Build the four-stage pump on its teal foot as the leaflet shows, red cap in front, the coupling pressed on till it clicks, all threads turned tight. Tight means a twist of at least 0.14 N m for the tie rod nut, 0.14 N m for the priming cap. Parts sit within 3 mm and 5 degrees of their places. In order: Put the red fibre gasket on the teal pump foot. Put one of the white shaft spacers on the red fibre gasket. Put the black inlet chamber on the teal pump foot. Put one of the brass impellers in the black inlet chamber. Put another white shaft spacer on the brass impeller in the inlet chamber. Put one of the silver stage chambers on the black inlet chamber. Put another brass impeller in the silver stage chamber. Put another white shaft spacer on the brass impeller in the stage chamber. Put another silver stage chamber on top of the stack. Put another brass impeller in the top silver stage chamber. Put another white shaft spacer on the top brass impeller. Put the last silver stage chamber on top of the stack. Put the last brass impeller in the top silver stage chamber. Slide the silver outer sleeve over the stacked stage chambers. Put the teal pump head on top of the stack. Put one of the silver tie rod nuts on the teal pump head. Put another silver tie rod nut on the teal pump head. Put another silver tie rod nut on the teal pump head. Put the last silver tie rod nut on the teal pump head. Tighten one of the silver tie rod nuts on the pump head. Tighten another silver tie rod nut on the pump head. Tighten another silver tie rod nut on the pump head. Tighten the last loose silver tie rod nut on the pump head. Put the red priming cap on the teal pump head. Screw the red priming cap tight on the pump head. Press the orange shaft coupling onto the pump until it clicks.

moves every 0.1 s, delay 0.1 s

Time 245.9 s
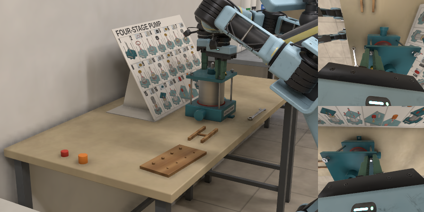C518 R546617748500600500534500594012e620571772 L559617706500600500430500571012e542544633

R500500500500555500500 L500500500500555500500
R500500500501556500500 L500500501500556500500
R500500500501556500500 L500500501500556500500
R500500500501555500500 L500500501500555499500
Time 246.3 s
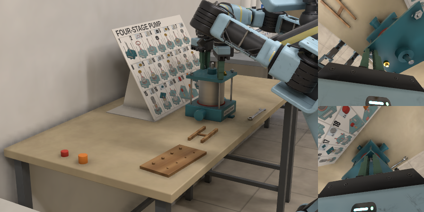C518 R546617748500600500588500547012e620569771 L559617706499600500496500600012e538550633

R500500500501556501500e501493499 L500500501500555499500
R499500500501556501500 L500500501500556500500
R499500500500556500500 L500500501500557500500e496510500
R499500500500558500500 L500500501500558499500
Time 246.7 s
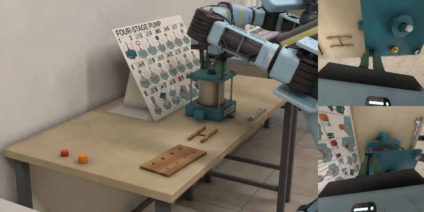C518 R547617748500600500593500465012e620567771 L559617706500600500572501569012e535556633

R499500500501559500500 L500500502500558499500
R499500500501559501500e500492498 L501500502500558499500
R499500500501559501500 L501500502500559499500
R499500501501559501500 L501500502500559499500e498507500
